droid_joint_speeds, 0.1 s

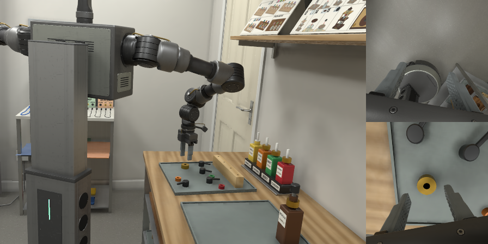R joints 72 55 -111 115 -60 -24 9, 365 -360 71, 0 0 -100, -69 -72 0, 56. L joints 102 69 -115 109 -76 0 -6, 427 484 234, 0 0 -100, 70 -72 0, 68. Torso joints 871. Base. Camera -1164 -762 598, 94 26 -22, 29 -96 7

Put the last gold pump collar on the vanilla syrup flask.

[-0.25, -0.09, -0.01, -0.28, 0.25, -0.07, -0.24, 0.49, 0.00, 0.00, 0.00, 0.00, 0.00, 0.00, -0.01, 0.39, 0.000, 0.000, 0.000, 0.00]
